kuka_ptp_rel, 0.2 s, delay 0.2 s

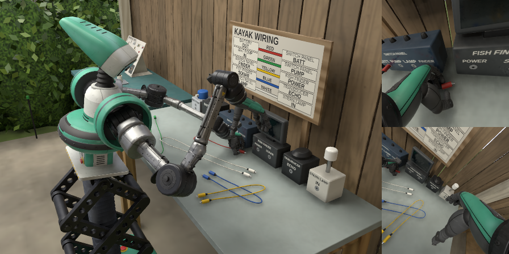R joints 27 67 34 114 74 -111 11, 390 -452 320, 0 0 -100, 100 0 0, 96, tips 15 -12 123, 21 106 124, 4 106 125, -13 107 122, -28 104 102. L joints 84 -1 -97 60 -142 65 -65, 634 -111 0, 18 -33 -93, -87 -50 0, 13, tips 18 -27 106, 18 -67 107, 6 -44 74, -10 -40 66, -22 -39 60. Torso joints 230. Base. Camera -259 -1261 805, 43 80 -42, 88 -48 -1

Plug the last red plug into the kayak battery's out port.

R: PTP_REL {A1 -0.02, A2 -0.02, A3 0.01, A4 -0.05, A5 -0.03, A6 0.01, A7 -0.05}
L: PTP_REL {A1 -0.03, A2 -0.08, A3 -0.02, A4 -0.09, A5 -0.01, A6 -0.01, A7 0.01}
